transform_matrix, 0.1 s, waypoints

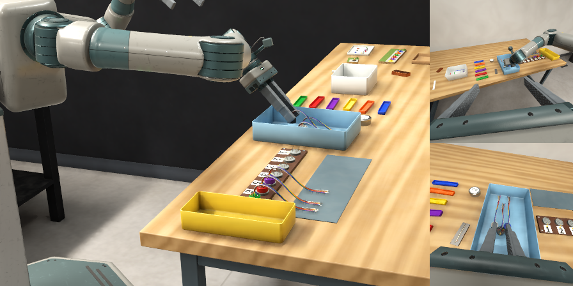R 647 -436 850, 38 -56 -74, -83 -56 0, 24. L 565 -4 1121, 27 -80 -54, -92 -38 11, 128. Camera -455 -1968 1492, 45 82 -35, 86 -50 -5
right matrix: 0.410 -0.830 0.377 0.647 -0.610 -0.557 -0.563 -0.436 0.677 0.001 -0.736 0.850; gripper: 0.024
left matrix: 0.296 -0.916 0.269 0.565 -0.461 -0.384 -0.800 -0.004 0.836 0.113 -0.536 1.121; gripper: 0.128

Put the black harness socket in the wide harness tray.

right matrix: 0.413 -0.826 0.383 0.646 -0.608 -0.563 -0.560 -0.436 0.679 -0.002 -0.735 0.827; gripper: 0.000
left matrix: 0.295 -0.917 0.270 0.565 -0.460 -0.384 -0.801 -0.004 0.837 0.112 -0.535 1.121
